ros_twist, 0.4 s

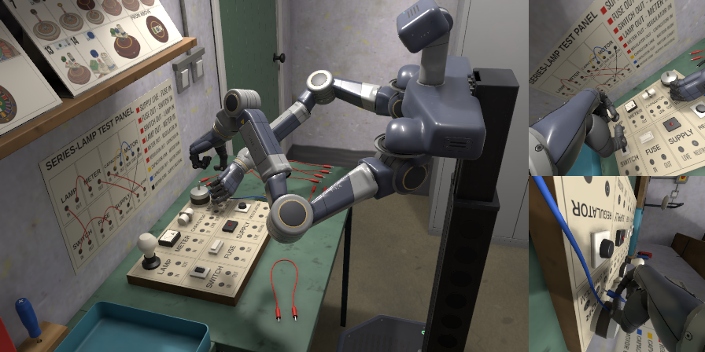R 670 50 68, 79 24 -57, -29 96 0, 0, tips 17 36 105, 18 56 108, 6 45 62, -10 43 56, -22 42 51. L 569 227 283, 0 0 -100, -100 0 0, 10, tips 18 -30 106, 18 -65 107, 6 -43 75, -10 -40 66, -22 -39 60. Base. Camera 78 1194 874, 29 -82 -50, -95 -30 -5

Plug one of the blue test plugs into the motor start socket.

right_twist: {linear: {x: -0.001, y: 0.001, z: -0.011}, angular: {x: 0.00, y: 0.00, z: 0.00}}
right_gripper: {position: 0.000}
right_thumb: {thumb_x: 0.000, thumb_y: 0.000, thumb_z: 0.000}
right_index: {index_x: 0.000, index_y: 0.000, index_z: 0.000}
right_middle: {middle_x: 0.000, middle_y: 0.000, middle_z: 0.000}
right_ring: {ring_x: 0.000, ring_y: 0.000, ring_z: 0.000}
right_little: {little_x: 0.000, little_y: 0.000, little_z: 0.000}
left_twist: {linear: {x: 0.000, y: 0.000, z: 0.000}, angular: {x: 0.00, y: 0.00, z: 0.00}}
left_gripper: {position: 0.010}
left_thumb: {thumb_x: 0.000, thumb_y: 0.000, thumb_z: 0.000}
left_index: {index_x: 0.000, index_y: 0.000, index_z: 0.000}
left_middle: {middle_x: 0.000, middle_y: 0.000, middle_z: 0.000}
left_ring: {ring_x: 0.000, ring_y: 0.000, ring_z: 0.000}
left_little: {little_x: 0.000, little_y: 0.000, little_z: 0.000}
cmd_vel: {linear: {x: 0.000, y: 0.000}, angular: {z: 0.000}}
